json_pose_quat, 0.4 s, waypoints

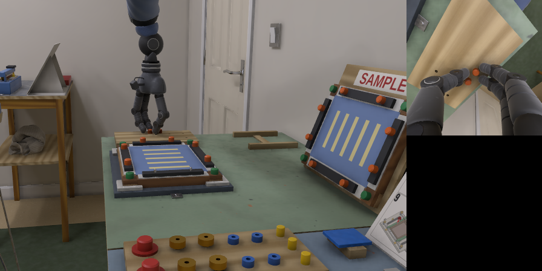R 594 251 42, 0 0 -100, -75 66 0, 20, tips 0 -22 176, 15 20 178, -15 21 178. Base. Camera 721 -1117 339, 3 97 -23, 100 -2 3
{"arm": {"position": [0.594, 0.251, 0.042], "rotation": [0.000, 0.410, -0.912, 0.002], "gripper": 0.020, "thumb": [0.000, -0.022, 0.176], "index": [0.015, 0.020, 0.178], "middle": [-0.015, 0.021, 0.178]}, "base": [0.000, 0.000, 0.000]}

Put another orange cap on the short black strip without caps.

{"arm": {"position": [0.594, 0.251, 0.040], "rotation": [0.001, 0.410, -0.912, 0.001], "gripper": 0.009, "thumb": [0.000, -0.016, 0.177], "index": [0.015, 0.015, 0.178], "middle": [-0.015, 0.014, 0.178]}}
